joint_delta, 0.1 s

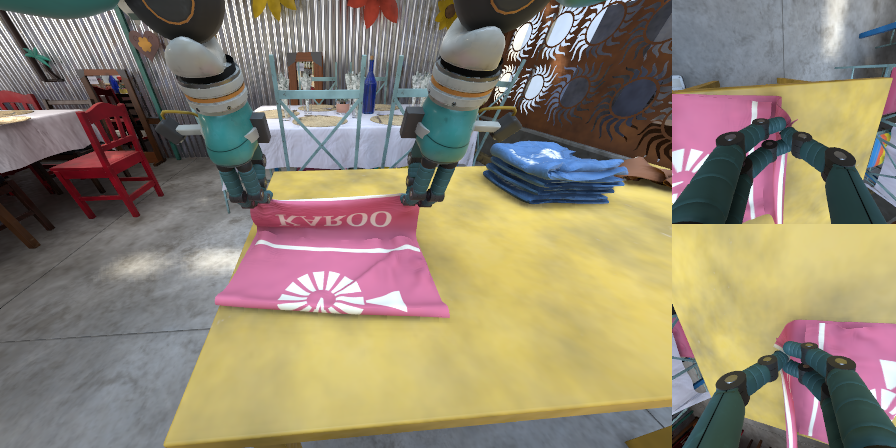R joints 88 51 -85 104 -113 69 78, 514 -122 895, 35 1 -94, -94 1 -35, 0, tips 0 -4 146, 12 7 146, -12 5 147. L joints 80 49 -76 102 63 -75 -107, 517 122 889, 34 -1 -94, 94 -1 34, 0, tips 0 5 145, 12 -6 147, -12 4 143. Torso joints 484. Base. Head 0 35. Camera 196 0 1058, 82 0 -57, 0 -100 0

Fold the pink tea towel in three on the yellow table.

R491516493568434509567500t500526484i500481490m500480489 L487518492567448495556500t500477486i500521489m500510494 B500500500
